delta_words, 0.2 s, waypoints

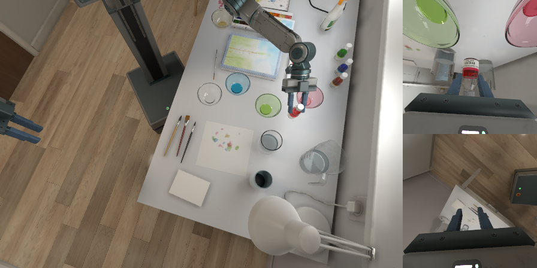R -520 544 163, 43 88 -22, -34 38 86, 36. L 331 759 310, 3 61 -80, 100 0 4, 36. Camera 887, -6 96 27, 100 6 0

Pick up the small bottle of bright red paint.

R right 13 up 7 near 39 tipnear 4 cw 8 tipright 9 L left 28 up 28 away 10 tipaway 0 close 6
